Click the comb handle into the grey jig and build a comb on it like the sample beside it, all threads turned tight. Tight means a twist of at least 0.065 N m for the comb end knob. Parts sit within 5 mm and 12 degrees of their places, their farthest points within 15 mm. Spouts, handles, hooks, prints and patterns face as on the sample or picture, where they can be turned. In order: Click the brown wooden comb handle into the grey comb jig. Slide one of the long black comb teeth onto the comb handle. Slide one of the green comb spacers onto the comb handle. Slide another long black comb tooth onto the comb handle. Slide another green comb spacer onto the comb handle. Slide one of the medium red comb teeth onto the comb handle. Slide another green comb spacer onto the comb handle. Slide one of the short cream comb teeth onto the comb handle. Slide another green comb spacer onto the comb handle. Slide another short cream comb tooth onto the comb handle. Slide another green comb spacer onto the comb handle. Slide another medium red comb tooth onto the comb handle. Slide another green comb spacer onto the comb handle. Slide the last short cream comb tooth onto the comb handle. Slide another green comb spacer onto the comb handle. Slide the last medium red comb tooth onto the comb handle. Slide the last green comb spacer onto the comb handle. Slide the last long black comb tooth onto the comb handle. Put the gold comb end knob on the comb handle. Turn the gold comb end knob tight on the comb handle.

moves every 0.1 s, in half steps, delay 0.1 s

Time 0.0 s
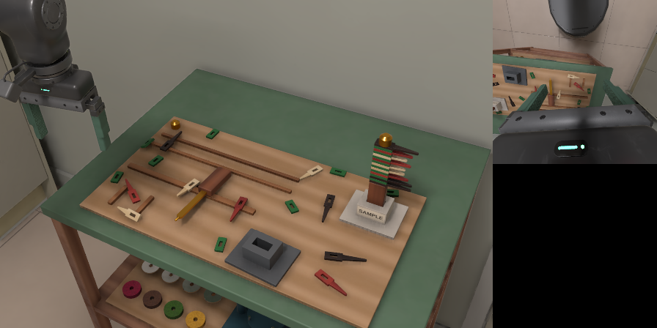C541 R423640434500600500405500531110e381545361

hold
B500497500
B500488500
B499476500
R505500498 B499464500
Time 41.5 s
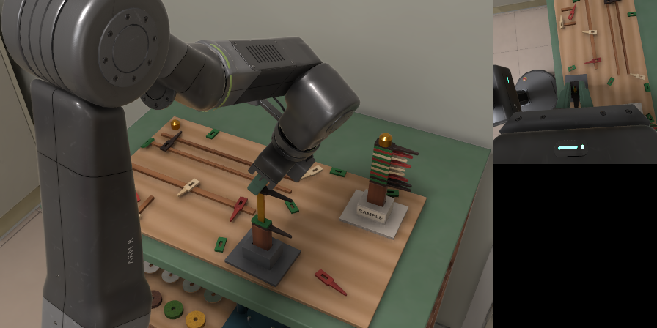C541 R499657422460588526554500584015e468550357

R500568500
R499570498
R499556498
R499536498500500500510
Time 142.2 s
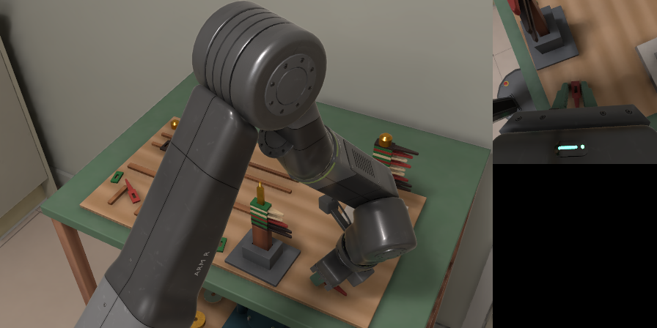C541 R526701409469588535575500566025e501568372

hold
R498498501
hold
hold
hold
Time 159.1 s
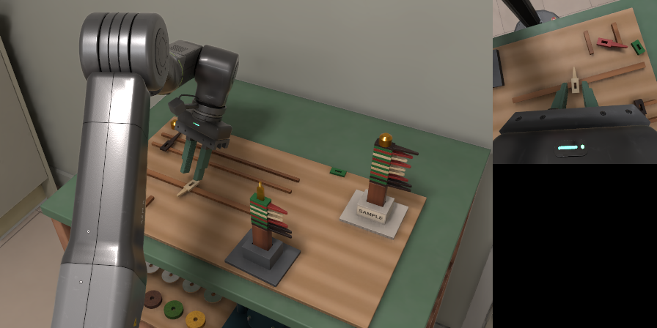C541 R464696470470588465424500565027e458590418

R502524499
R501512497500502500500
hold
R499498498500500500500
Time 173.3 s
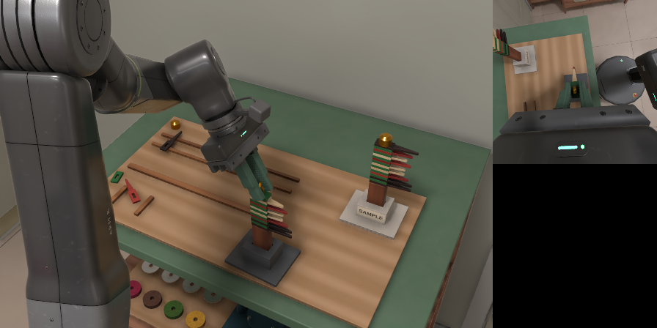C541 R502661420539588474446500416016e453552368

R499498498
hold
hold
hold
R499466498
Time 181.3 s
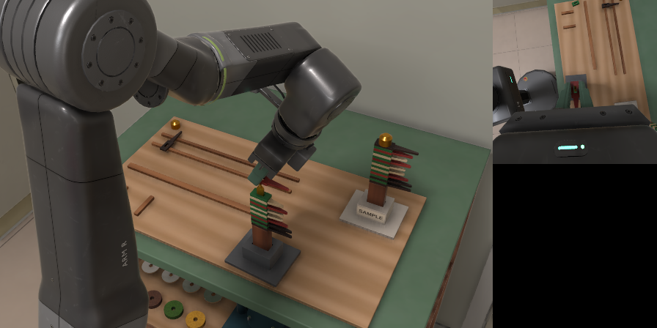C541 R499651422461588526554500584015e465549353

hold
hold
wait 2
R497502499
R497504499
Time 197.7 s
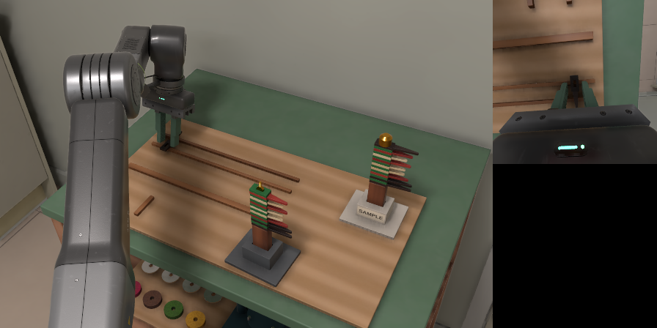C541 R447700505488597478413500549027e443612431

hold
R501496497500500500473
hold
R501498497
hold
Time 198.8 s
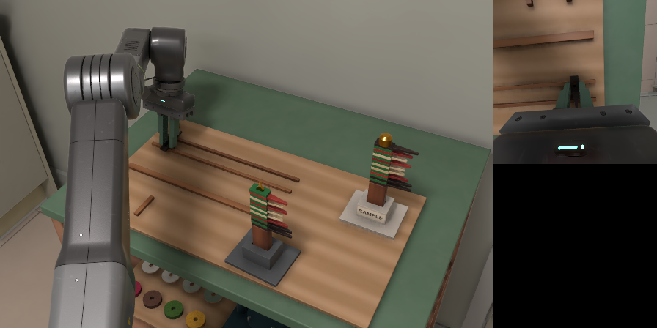C541 R447700504488597478413500549016e443610430

R528434455500514500500
R546438427500528500500
R556440411500542500500
R556444409500554500500
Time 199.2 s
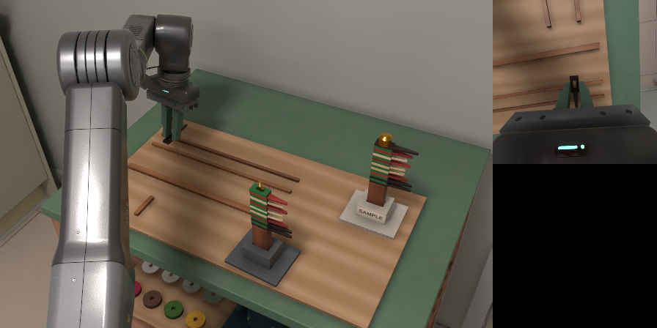C541 R455686493485597480421500562016e449589418

R556446409500560500500
R558448410500560500500
R558448410500560500500
R557446408500560500500
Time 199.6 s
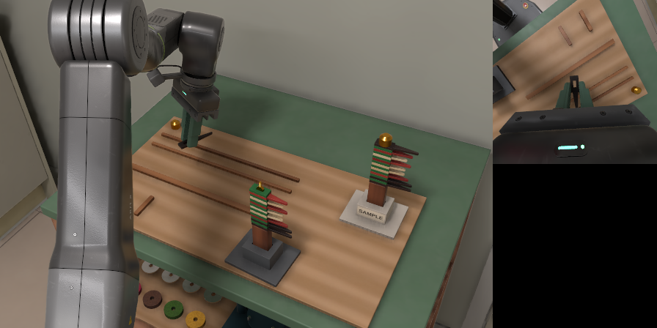C541 R467675473477597490457499590016e456570399

R557446408499558498500
R558448410497558499500
R559448412498560501500
R558448410500560500500
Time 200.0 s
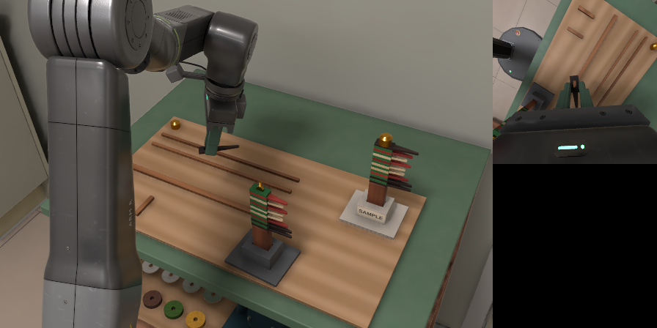C541 R480663453475597501502500600016e461557378

R558448410499558498500
R558450410499556498500
R557458413499546498500
R553470419497532499500
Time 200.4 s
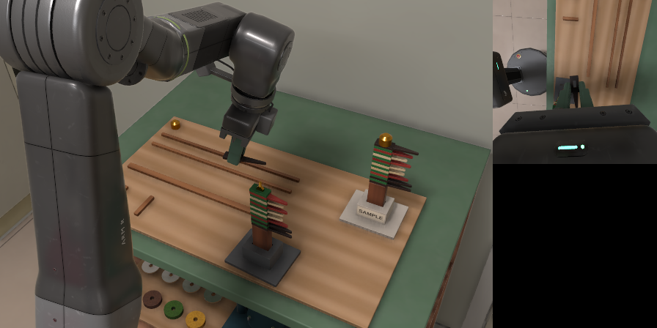C541 R493652433478597512544499590016e460549358

R541494435498516501500
R528512455500506500500
R514512478
R504504494
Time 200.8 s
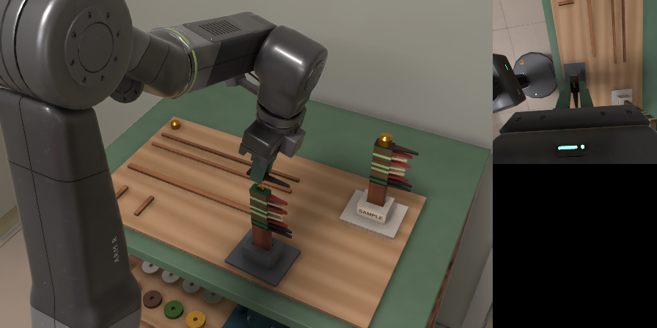C541 R501652421479597514555500584016e460548352

hold
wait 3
R498500501
hold
hold
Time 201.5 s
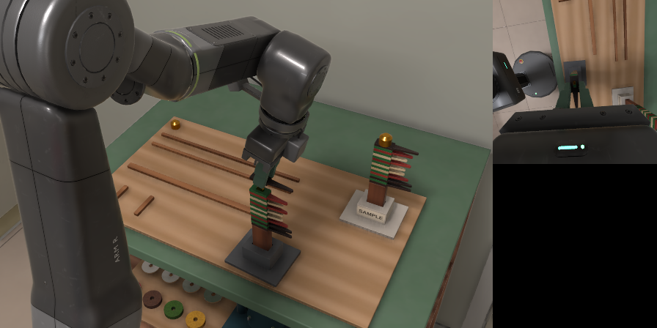C541 R501652421480597514554500584016e460548353

hold
R497500499
R497502499
R497506499
R497508499
R499508498
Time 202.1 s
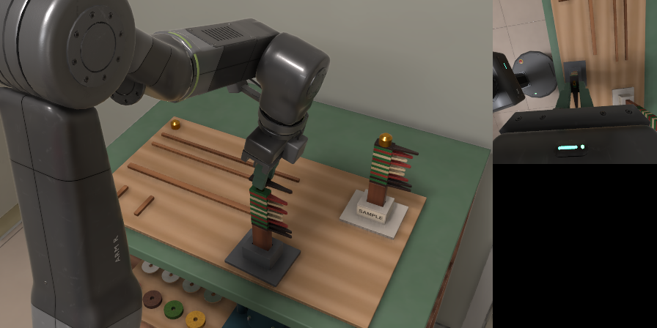C541 R501654421480597514554500584016e461548353

R499508498
R499510498
R499510498
R500510500
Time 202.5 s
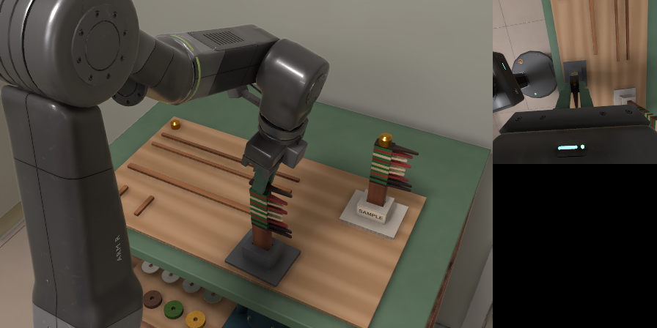C541 R501656421479597513554500584016e461548354

R500508500
R497506499500500500510
R497504499500500500509
hold
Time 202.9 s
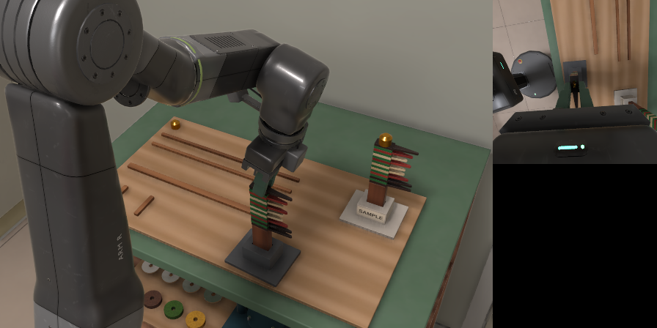C541 R501657421479597513554500584017e462549355

hold
R499498498
hold
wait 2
R497468503
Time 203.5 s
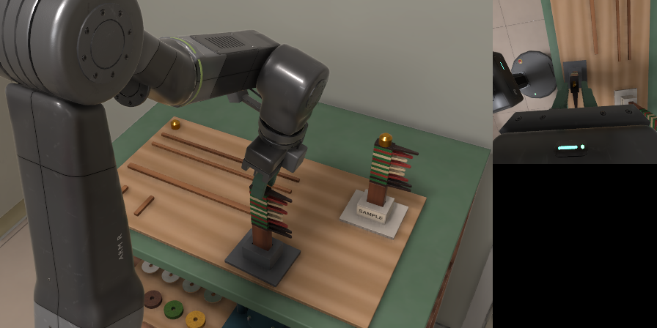C541 R501657421479597513554500584025e462549355

R491440515
R474442549500498500500
R458462582501496502509
R449492600501496502500
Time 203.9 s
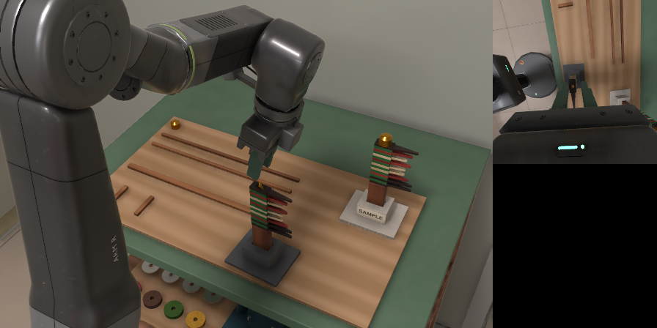C541 R497647428479597513553500585025e459549356

R446516603501494502500
R446534603503492503500
R448544603504494505500
R449546600503494503500
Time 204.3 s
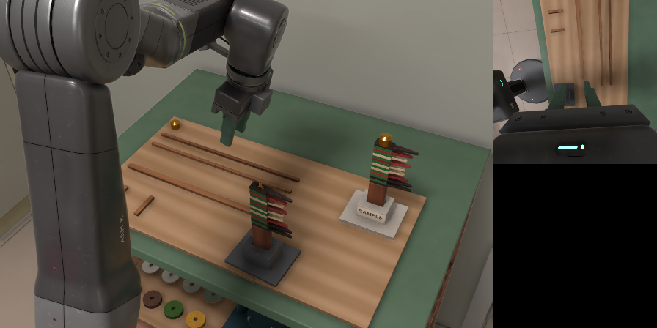C541 R486651451477596513549500587034e460554373

R449548600503494503500
R447548601503494503500
R449548600502492504500
R450548597502492504500
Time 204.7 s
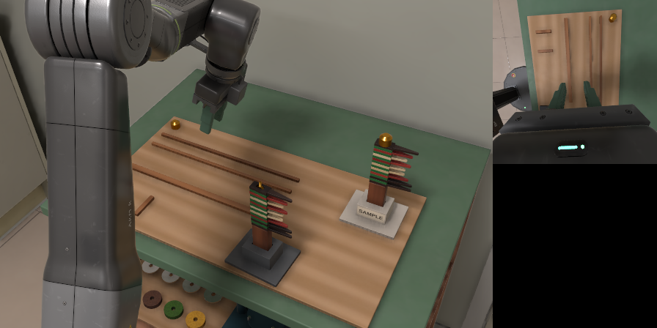C541 R474662474474596513545500589034e459564392

R450548597504494505500
R449548600504494505500
R449548600503494503500
R450548599503494503500
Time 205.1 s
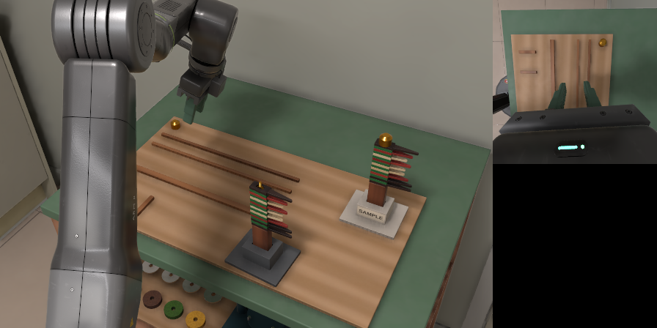C541 R463672496471595512540501592034e455580410

R450548597503494503500
R453554596503494503500
R458558587
R471556561501498502500
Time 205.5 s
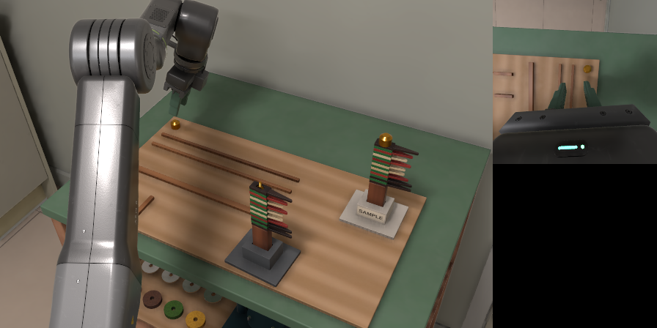C541 R452684518469594512536500593034e451602426

R484548533
R497528512
hold
R501498497
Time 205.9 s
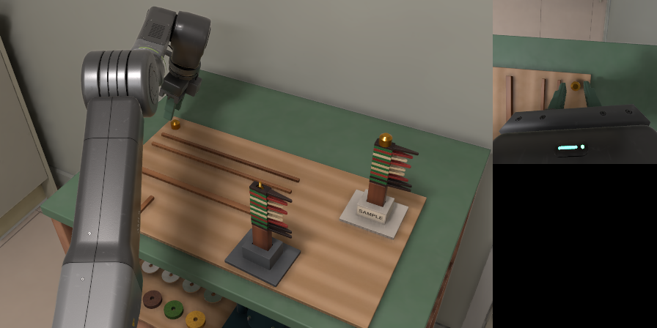C541 R449693525468594511535500594034e450610430

hold
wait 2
R503498497
hold
hold
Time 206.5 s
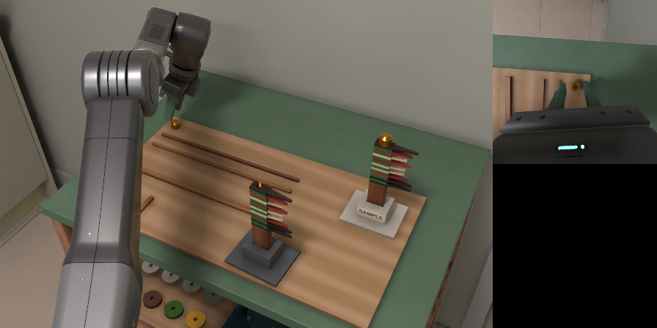C541 R449693525468594512535500594034e450610430

hold
R503518497
R503536497
R503540497
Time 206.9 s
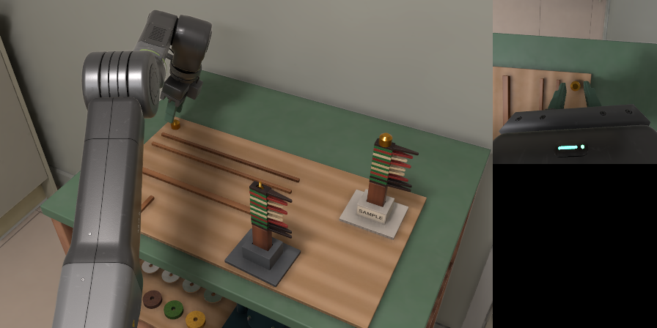C541 R449697524468594512535500594034e450612431

R501530497
R501518497
hold
hold
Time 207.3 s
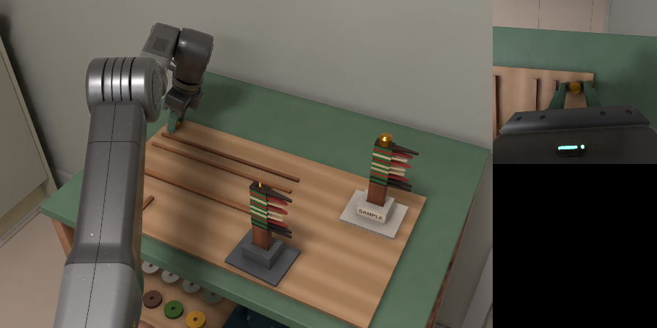C541 R449702524468594512535500594034e450614431

R501496497500500500466
hold
hold
hold
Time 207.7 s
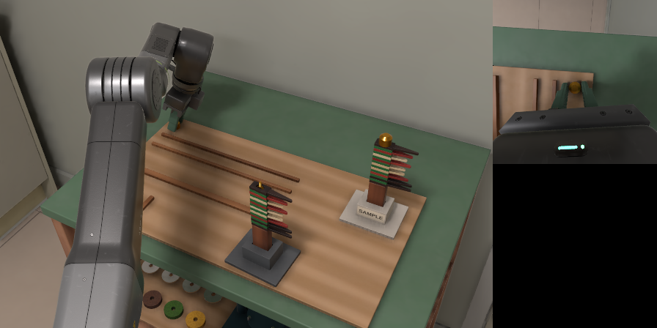C541 R449701524468594512535500594022e450614431

hold
hold
R507472486
R515446469
R527432444
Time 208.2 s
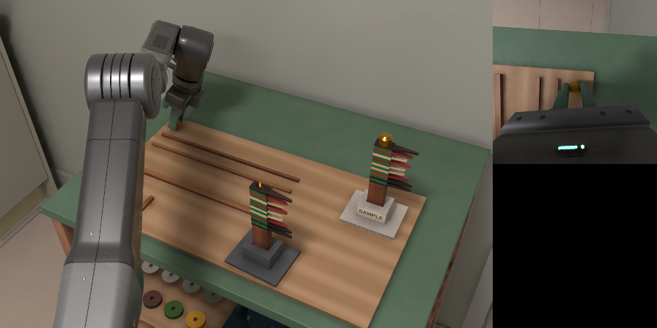C541 R451696522468594512535500594022e451607429

R539438421
R546442407500500500500
R550448401
R549452399
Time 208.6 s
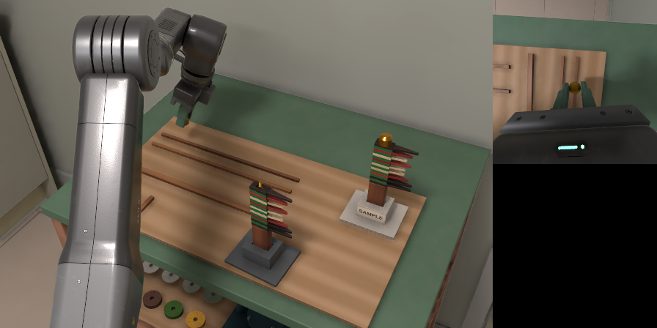C541 R460683503468594513535499594022e456586415

R549452399
R548452402
R548452402
R550452401
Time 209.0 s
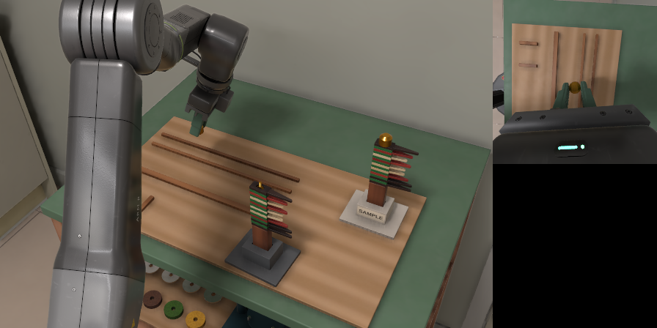C541 R471673481468594512535499594022e460570399

R550452401
R548452402
R547452400
R547452400
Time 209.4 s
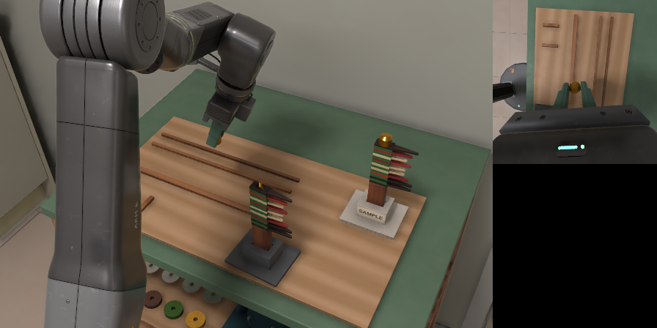C541 R481663459468594512535499594022e463558381

R550452401
R550452403
R549454404
R545462405
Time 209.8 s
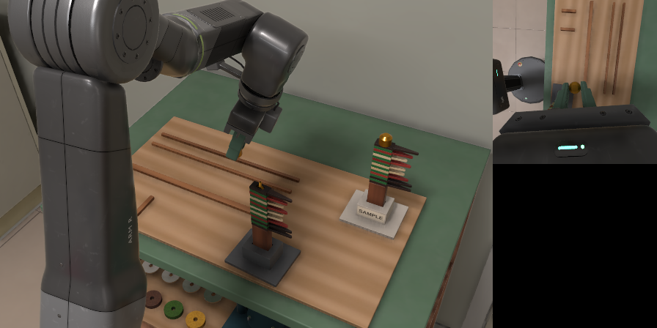C541 R492653437468594513535499594022e463551364

R542472413
R535494432
R525512454
R512512477
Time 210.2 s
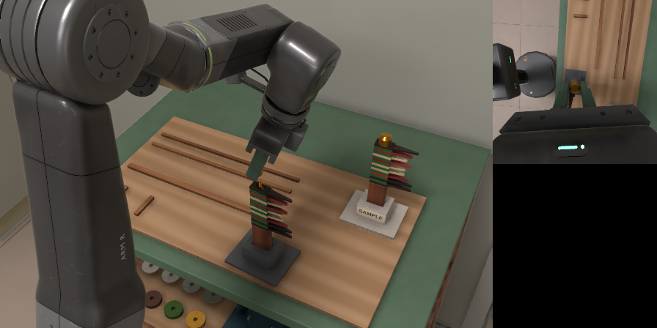C541 R500651422468594512535500594022e463549356

hold
hold
hold
hold
hold
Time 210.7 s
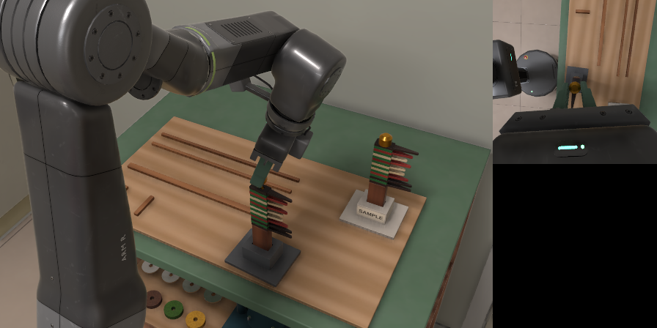C541 R500652421468594512535500594022e463549356

hold
R497500499
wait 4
R500500500
R500504500
R497506499
R497508499
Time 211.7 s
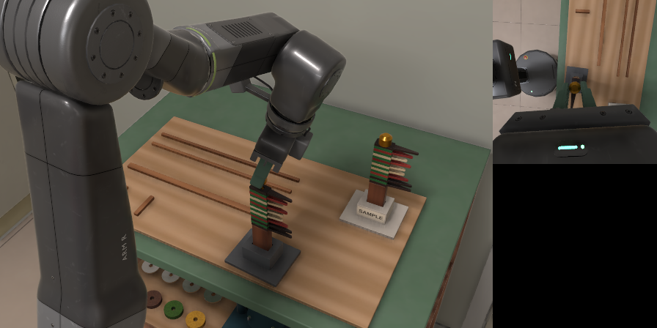C541 R500652422468594512535500594022e464549356

R499510498
R499510498
R499508498
R499508498
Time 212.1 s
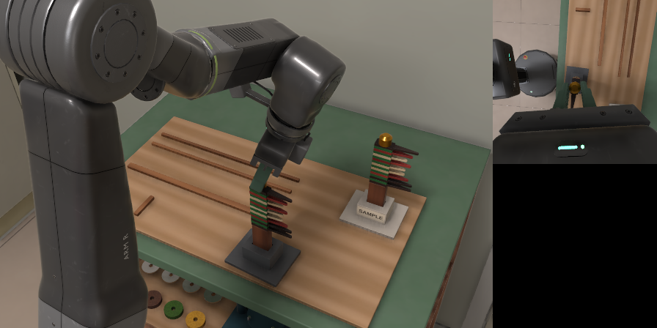C541 R500654421468594512535500594022e464549357

hold
R498500501
hold
hold
hold
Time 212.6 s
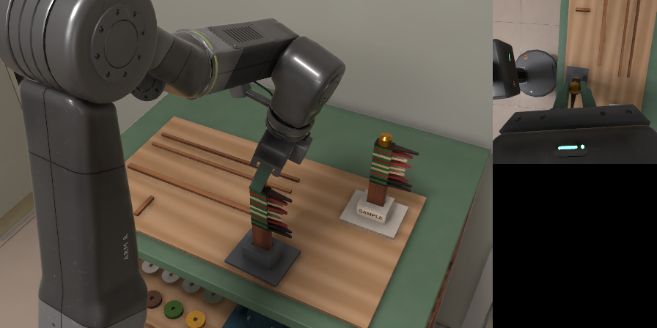C541 R500654421468594512535500594022e464549357

hold
hold
R499500498500500500510
R497500499500500500508
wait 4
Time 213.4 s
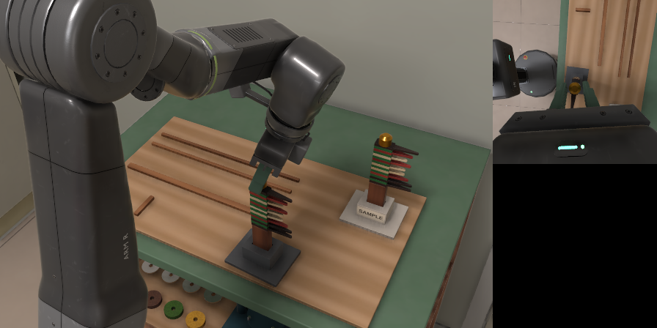C541 R500654422468594512535500594030e464549357

R501500497497500488500
R501500497489500470500
R499498498485500461500
R500498500486500458500
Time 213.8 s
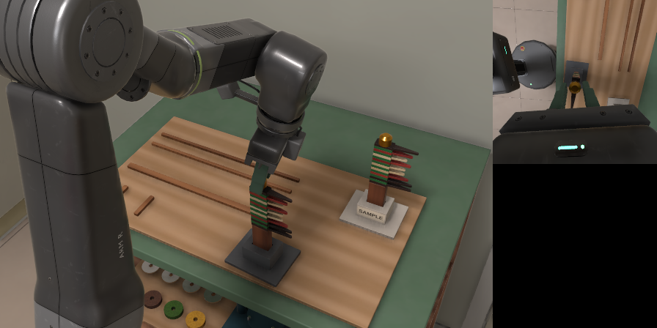C541 R500654421486599505535500594030e460548355

R502500499491500469500
R499500498496500486500
hold
hold
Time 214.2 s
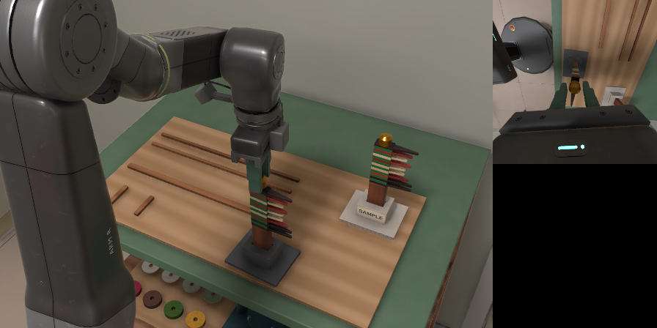C541 R500654421500600500535500594030e457548355

R500498500500500500500
R499498498500476500500
R499500498500432500500
R499500498500402500500
R499498498500394500500
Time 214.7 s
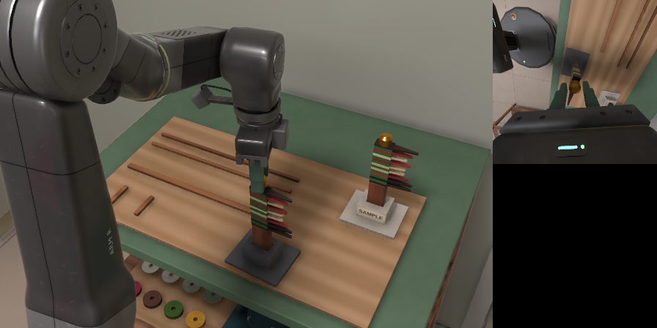C541 R500654421500600500502500600030e457548355

R499498498500392500500
R499498498500392500500
R499500498500392500500
R500500500500392500500
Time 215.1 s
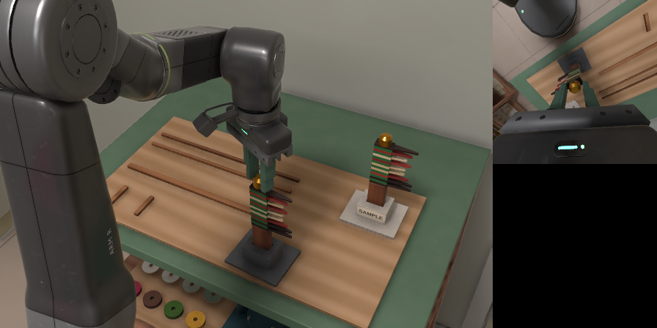C541 R500654421500600500428500569030e457548355

R500500500500392500500
R499498498500392500500
R499498498500392500500
R499500498500392500500
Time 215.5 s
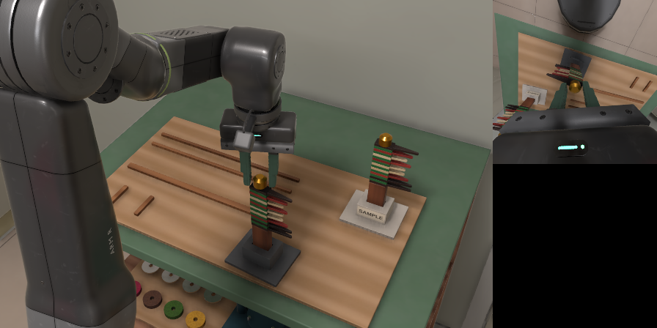C541 R500654421500600500400500494030e457548355

R497500499500392500500
R497498499500392500500
R499498498502392499500
R500500500502392499500
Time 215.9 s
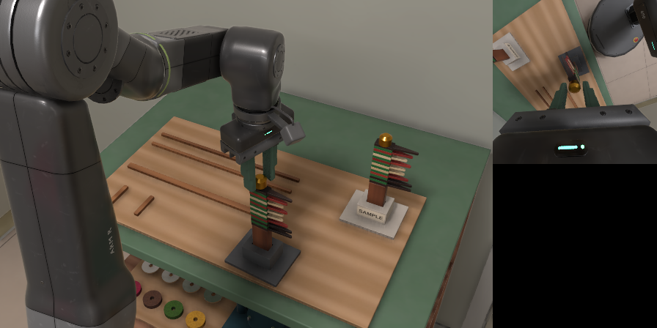C541 R500654421500600500437499422030e457548355

R499500498500392500500
R499500498500392500500
R499498498500394500500
R500498500500394500500
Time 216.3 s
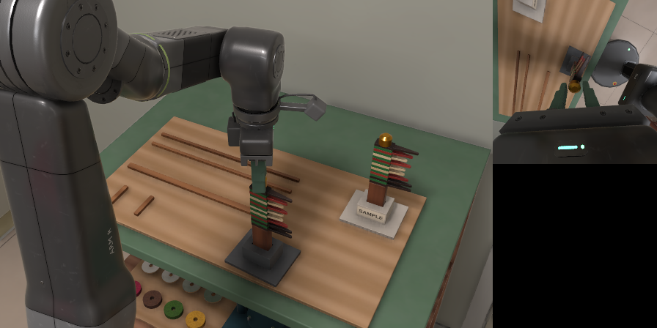C541 R500654421500600500514500401030e457548355

R500498500500392500500
R499500498500392500500
R499500498500416500496
R499500498500460500500
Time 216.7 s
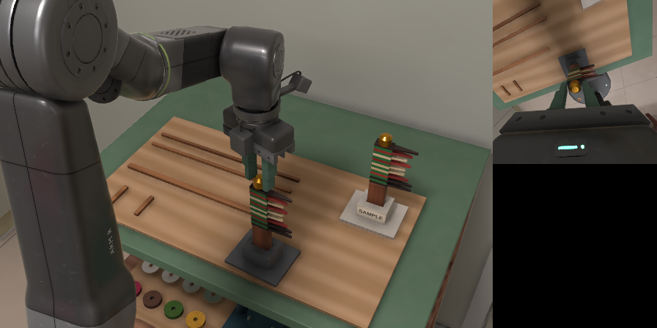C541 R500654421500600500581500441030e457548355

hold
hold
R499498498500500500496
hold
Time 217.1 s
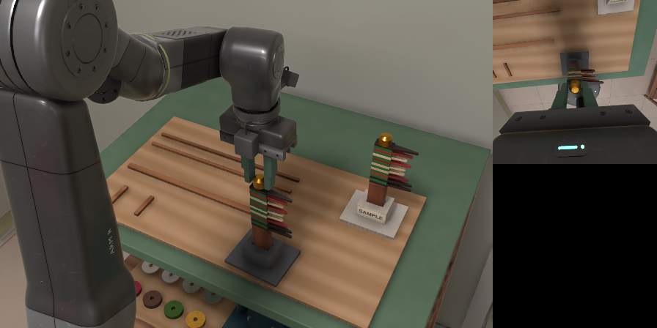C541 R500654421500600499586500449023e457548355

R500498500500500500496
hold
R499498498502526499500
R499498498502572499500
R499498498500602500500
